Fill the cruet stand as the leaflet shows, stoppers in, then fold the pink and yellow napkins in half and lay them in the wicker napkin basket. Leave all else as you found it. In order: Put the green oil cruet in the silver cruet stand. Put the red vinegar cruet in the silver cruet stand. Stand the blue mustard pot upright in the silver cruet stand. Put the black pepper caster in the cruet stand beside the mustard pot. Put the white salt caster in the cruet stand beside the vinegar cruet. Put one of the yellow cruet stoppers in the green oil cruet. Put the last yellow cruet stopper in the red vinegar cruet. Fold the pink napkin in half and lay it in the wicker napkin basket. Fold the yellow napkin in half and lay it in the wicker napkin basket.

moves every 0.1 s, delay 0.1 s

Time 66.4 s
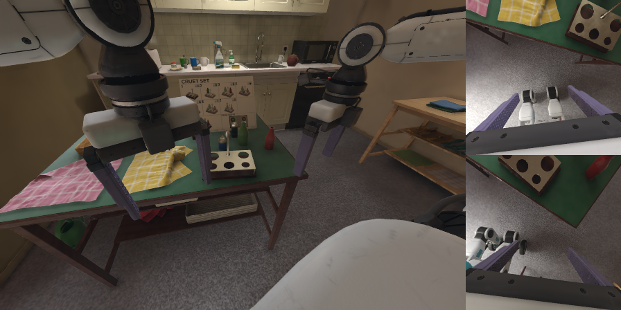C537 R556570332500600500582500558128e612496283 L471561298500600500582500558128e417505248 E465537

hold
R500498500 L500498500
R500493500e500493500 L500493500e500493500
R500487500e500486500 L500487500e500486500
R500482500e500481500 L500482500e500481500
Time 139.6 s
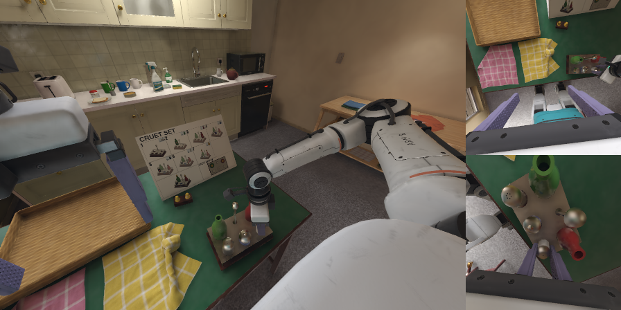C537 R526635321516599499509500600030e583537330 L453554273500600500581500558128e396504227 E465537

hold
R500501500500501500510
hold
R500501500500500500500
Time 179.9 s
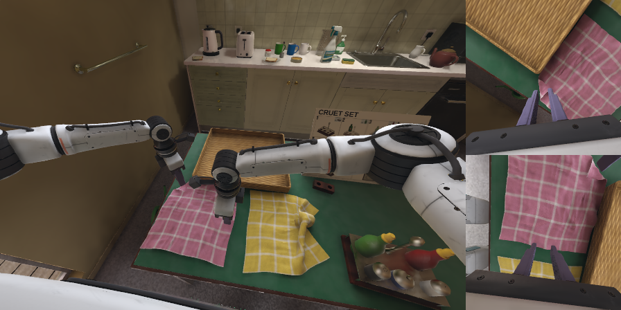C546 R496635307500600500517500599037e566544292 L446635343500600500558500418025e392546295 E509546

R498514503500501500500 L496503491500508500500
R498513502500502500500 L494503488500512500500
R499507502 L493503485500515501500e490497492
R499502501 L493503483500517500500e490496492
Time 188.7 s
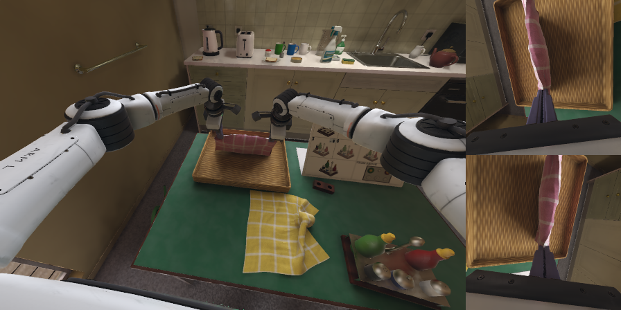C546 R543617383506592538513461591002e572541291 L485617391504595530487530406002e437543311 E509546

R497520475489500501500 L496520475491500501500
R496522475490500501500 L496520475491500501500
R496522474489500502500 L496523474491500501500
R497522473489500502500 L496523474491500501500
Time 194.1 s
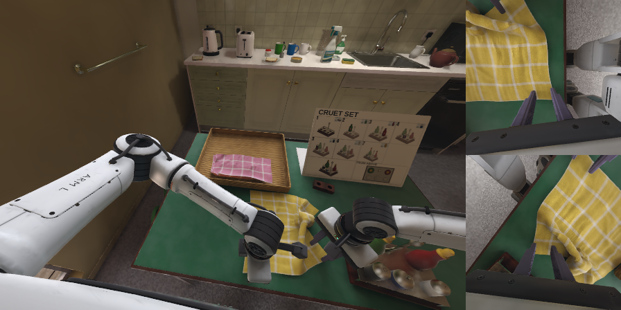C546 R570646282500600500461500592038e628545248 L514646275500600500495500400038e449561307 E509546

R499508500 L500508500
L500504500
R500502500
L500503500500499500500
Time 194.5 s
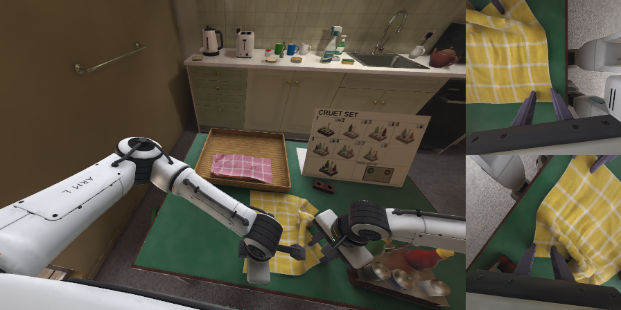C546 R570648282500600500461500592038e628546249 L515647275500600500495500400038e449562307 E509546

hold
hold
R500502499500500500490 L499503500500500500490
R499502499500500500490 L499503500500500500490
R499502499500500500490 L498503500500500500490
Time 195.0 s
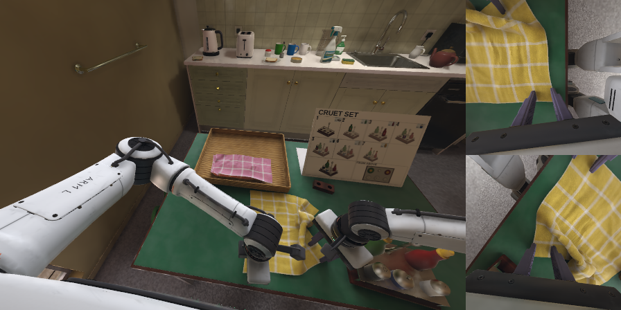C546 R570648282501600500461500592038e627546249 L514647275500600500495500400038e449562307 E509546

hold
R498502499 L498503500500500500490
L497503500500500500490
R498502498 L497503501500500500490
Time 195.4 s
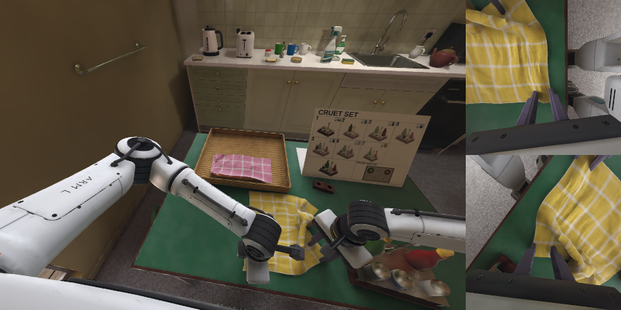C546 R569648282501600500461500592038e627546250 L514647275501600500495500400020e448562307 E509546

R497502498 L497503500500500501490
R498502499500500501490 L497503500500500501491
R498501500500500501490 L497503500500500501495
R499501500500500501490 L497502500500500501495
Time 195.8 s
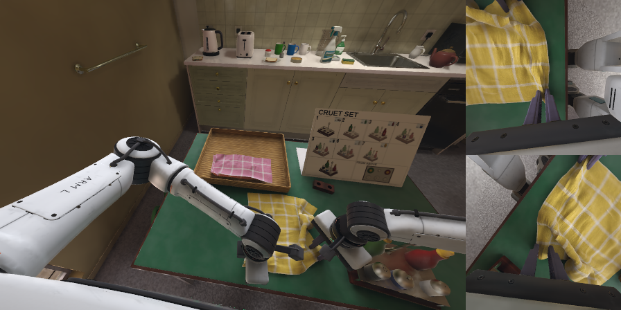C546 R569648281500600500460500592018e627546250 L514647275501600500495500400009e448562307 E509546

R499500500500500500491 L497501500500500501495
R500499500500500500493 L498500500
R500498500500500500495
R500497500 L499498500
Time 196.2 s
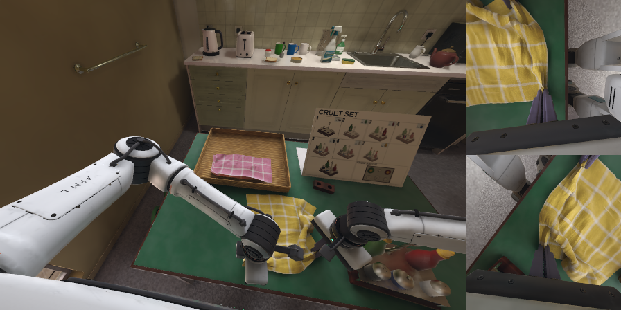C546 R569647281500600500460500592002e627546249 L513647275500600500495500400002e448562307 E509546

R500497500 L499497500
hold
hold
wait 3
R500496500500502500500 L500496500500498500500
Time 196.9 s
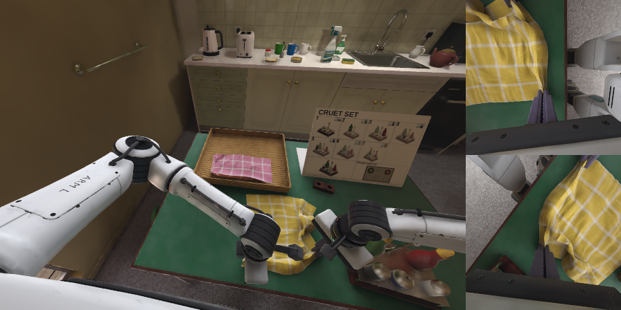C546 R569646281500600500460500592002e627545249 L513646275500600500495500400002e448561307 E509546

R499491500500504500500 L500490500500496500500
R498483500500505500500 L499483501500495500500
R497476500500505500500 L497476501499496500500
R495466501500505500500 L494467501500496500500
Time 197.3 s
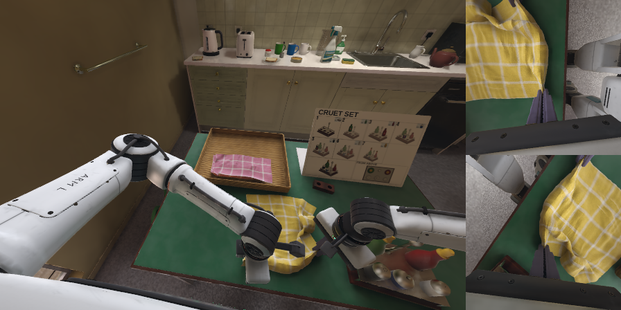C546 R568641281500600500466500594002e628543248 L513641275500600500501500400002e446558308 E509546

R494459501500505500500 L493459501500496500500e493476507
R493456503500505500500 L492455503500496500500
R492455505499505500500 L491455507500496500500
R491455508499506500500e495478508 L490456512
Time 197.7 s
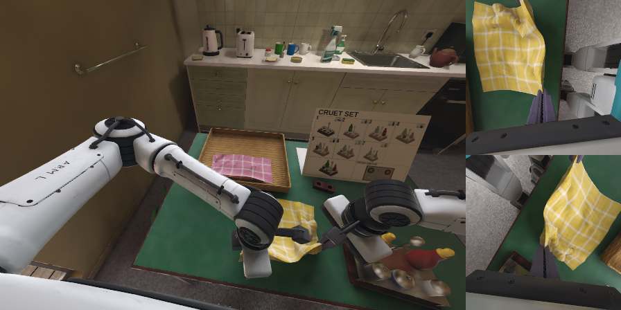C546 R565622282500600500473500596002e629536247 L509622276501600500507500400002e442547311 E509546

R489457512500507500500e493477512 L489457517
R489458516500508500500 L487458522
R489459519499509500500 L486459527500502501500
R488461522500509500500 L486461531500504501500
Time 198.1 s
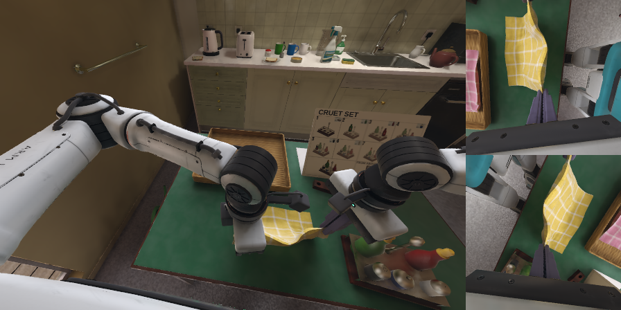C546 R561603288500600500484500599002e625527253 L504603284501600500508500400002e433536312 E509546

R487465525500509500500 L485465534500505501500
R487468528500509500500 L484468537501505500500
R487471531501509500500e482483519 L484471541501505500500
R486476534502508500500e480483519 L485476544502505501500
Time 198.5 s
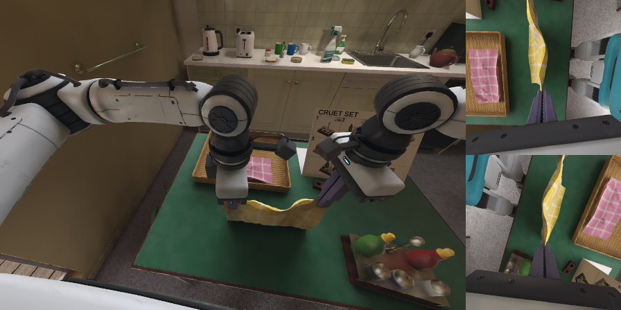C546 R555588300500600500498500600002e618519262 L497588300501600501500501400002e422530310 E509546

R486481536503506500500 L485481545503505500500
R485485538503505500500 L484485547503504500500
R485488539503504500500 L484488549504504500500
R485490540504504500500 L485490549504504500500e493493497
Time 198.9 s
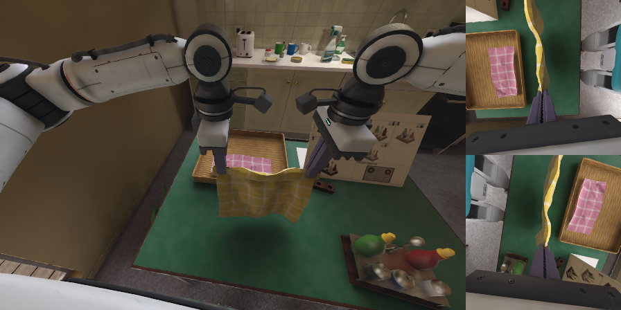C546 R548579316500600503507497600002e608515271 L491579320501600504493504400002e417527308 E509546

R486491539504504500500 L486491547504504500500
R488493533504504500500 L488492540504504500500
R491495526503503500500 L491494532503503500500
R494496517 L494496521502502500500
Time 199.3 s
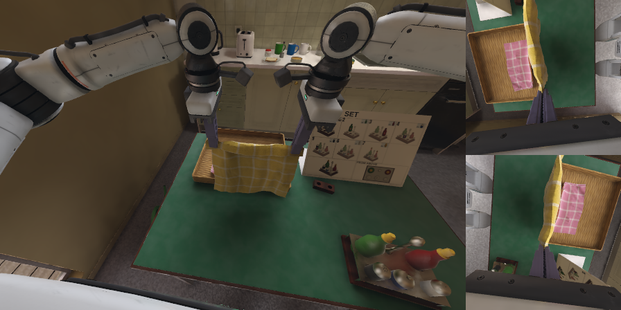C546 R543576331501600508513492599002e598514278 L485576339501600508487508401002e416526307 E509546

R496497510502501500500 L497498513502501500500
R498499505 L499499506
hold
hold
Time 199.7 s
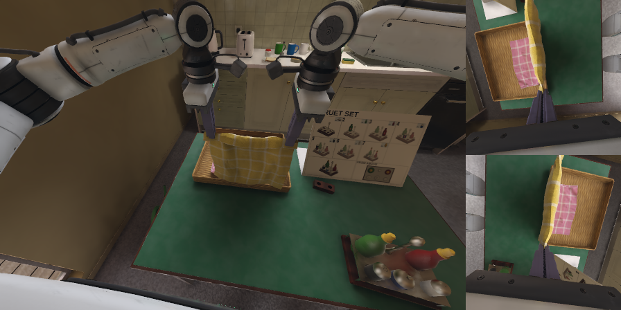C546 R541575335501600510515490598002e596514279 L483575344501600510486510401002e416526308 E509546

hold
hold
hold
hold
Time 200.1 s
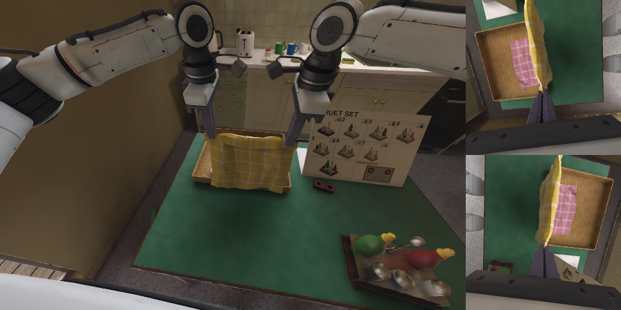C546 R541575335501600510515490598002e596514279 L483575344501599510486510402002e416526308 E509546

hold
R500504498 L500505498
R500510496 L499510496
R499519494e504504499 L499519493
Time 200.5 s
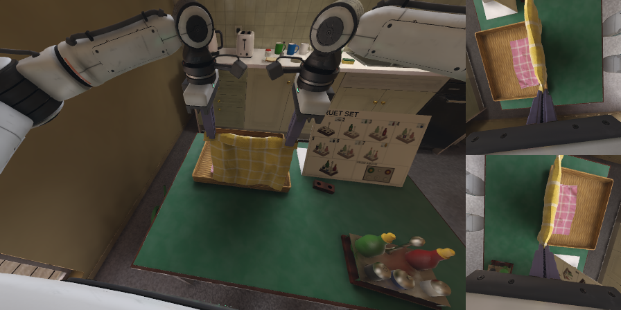C546 R541576335501600510515490598002e597515279 L483576343501599510486510402002e415527307 E509546

R498526491 L499526491
R498530487 L498531488
R498532484499500500500 L497532485499500500500
R498532481498500500500 L497532481498500500500
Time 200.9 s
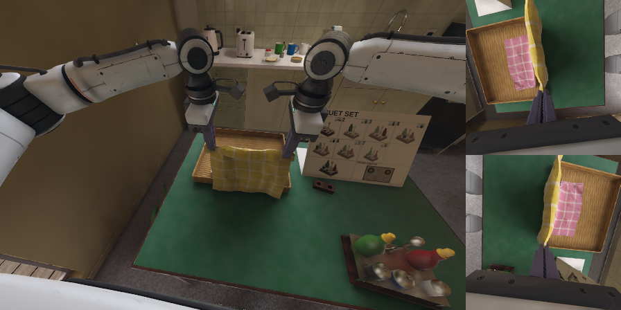C546 R540588330501600510515490598002e600519278 L483588339501600510486510402002e411533307 E509546

R496531478497500500500 L497531477497500500500e491511497
R496530475496500501500 L497530474496500500500
R496529473496500501500e506511498 L496529473496500500500
R496529472495500501500e504510499 L496529471495501501500
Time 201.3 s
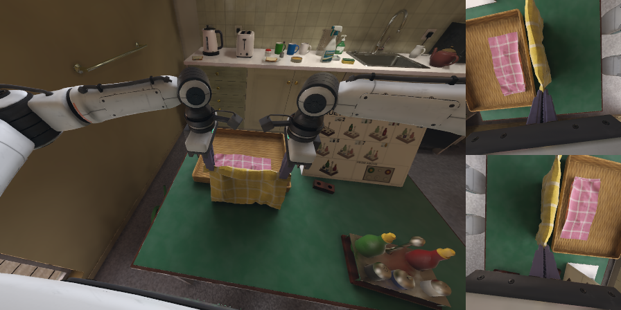C546 R539601320501600505515495599002e603525278 L481601329501600505486505401002e408539305 E509546

R496529471495500501500e504512499 L495529471495501501500
R496529471495500501500e502514500 L496529472495500501500
R496529471496500500500 L496529471495500500500
R496529471496500501500 L495529471496500500500
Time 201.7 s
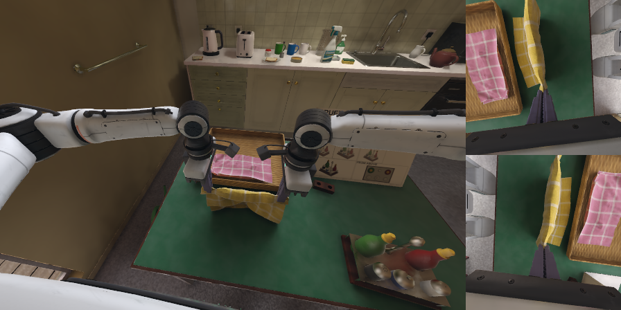C546 R537614307500600498515502599002e604531278 L479614316500600498485498401002e405545303 E509546

R496528471495500501500 L495528471496500501500
R495527472495500501500 L496527472495500501500
R496526472495500501500 L497525472494500501500
R496521474495500501500 L496522474495500501500
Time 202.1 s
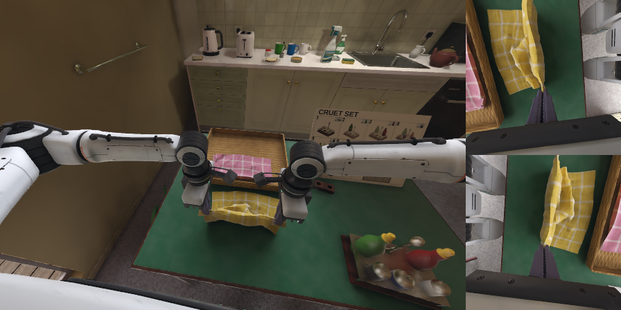C546 R535627295499600491515509599002e604539277 L477627303499600491486491401002e404552301 E509546

R497518477495500501500e497509501 L497518476496500500500
R497516477495500501500 L497516478495500500500
R496515477496500501500 L497515478495500501500
R497515477495500500500 L496515477495500501500
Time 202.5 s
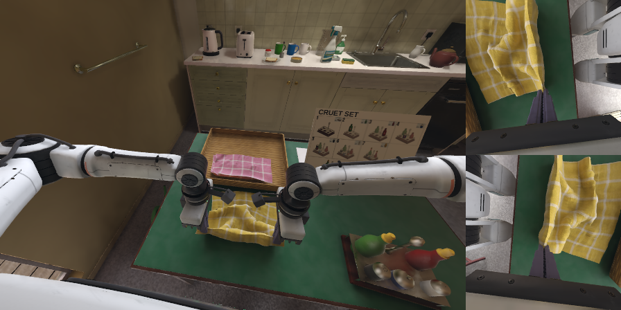C546 R534635284497599484515516598002e604543277 L476635293498599484486484402002e403557300 E509546

R497515478495500500500 L496515477495500500500
R496515478495500501500 L497514478495500500500
R497514480496500501500 L497514480496500501500
R498512487497500501500 L498513487497500501500
